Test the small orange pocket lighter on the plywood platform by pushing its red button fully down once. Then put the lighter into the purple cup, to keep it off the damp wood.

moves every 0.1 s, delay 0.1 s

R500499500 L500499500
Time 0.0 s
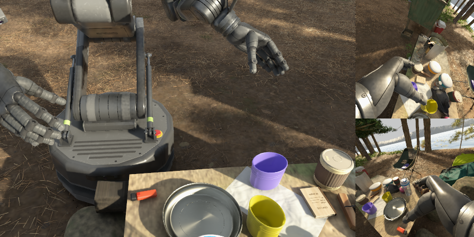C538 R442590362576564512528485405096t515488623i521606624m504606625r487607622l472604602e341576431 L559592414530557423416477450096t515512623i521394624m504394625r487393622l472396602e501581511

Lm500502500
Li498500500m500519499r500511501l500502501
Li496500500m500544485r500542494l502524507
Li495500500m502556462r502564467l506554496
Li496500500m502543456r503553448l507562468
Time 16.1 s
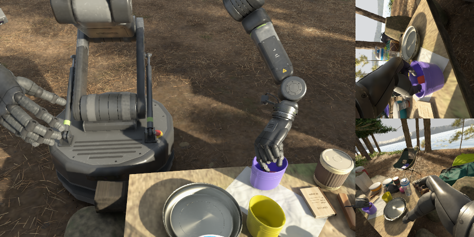C538 R442590362576564512528485405096t515488623i521606624m504606625r487607622l472604602e341575431 L570656393526587459588496548017t515476624i515432626m506456565r490459559l478459553e550565475

L498455504m500501508l500501503
L495450506r500500503l501502504
L491453508r500500502l501501503
L489459509m500500502r500500502
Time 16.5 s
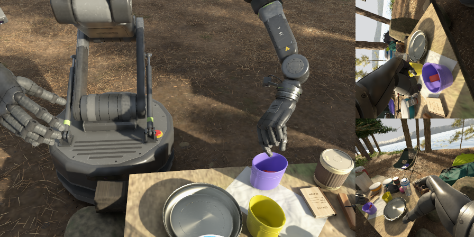C538 R442590362576564512528485405096t515488623i521606624m504606625r487607622l472604602e341575431 L568639395527587459588496548015t515475624i515432626m506457572r490460563l479461557e559551485

L489469510
L490478509m500499502r500500502l500500501
L493489506l500500501
L497495503
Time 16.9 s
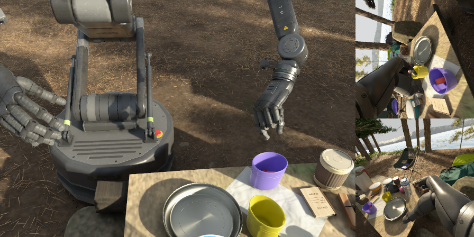C538 R442590362576564512528485405096t515488623i521606624m504606625r487607622l472604602e341575431 L564630399526587459588496548016t515475624i515432626m506457574r490460566l479461559e563541489

hold
hold
hold
hold
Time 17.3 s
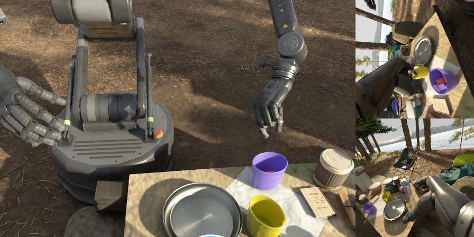C538 R442590362576564512528485405096t515488623i521606624m504606625r487607622l472604602e341576431 L564630399526587459588496548016t515475624i515432626m506456574r490460566l479461560e563541489

hold
hold
hold
hold
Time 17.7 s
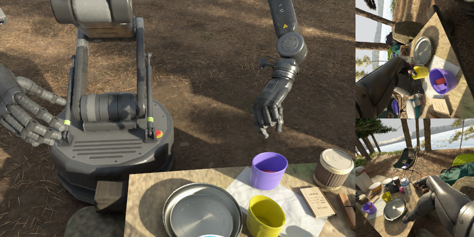C538 R442590362576564512528485405096t515488623i521606624m504606625r487607622l472604602e341575431 L564630399526587459588496548016t515475624i515432626m506456574r490460566l479461560e563541489

hold
hold
hold
hold
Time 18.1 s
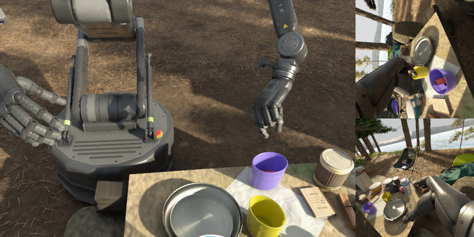C538 R442590362576564512528485405096t515488623i521606624m504606625r487607622l472604602e341575431 L564630399526587459588496548016t515475624i515432626m506456574r490460566l479461560e563541489

hold
hold
hold
hold
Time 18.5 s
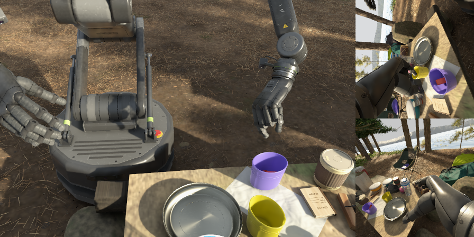C538 R442590362576564512528485405096t515488623i521606624m504606625r487607622l472604602e341576431 L564630399526587459588496548016t515475624i515432626m506456574r490460566l479461560e563541489

done
